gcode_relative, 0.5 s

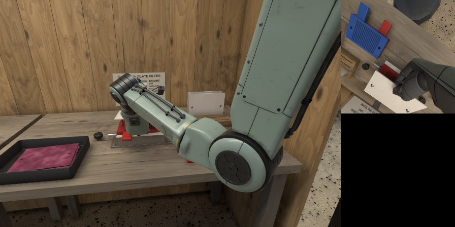R 505 -338 962, 41 -89 -22, -13 18 -98, 0, tips 19 47 148, 27 64 150, 5 64 149, -16 65 144. Base. Camera 158 280 1261, 32 -87 -37, -94 -35 0

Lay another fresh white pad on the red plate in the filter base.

G91 G1 X-0.6 Y-0.9 Z-13.9 A2.6 B1.0 C0.0 S0.0
M100 (thumb) 0.4 -3.9 3.0
M100 (index) 0.2 2.7 1.7
M100 (middle) 0.0 0.9 0.7
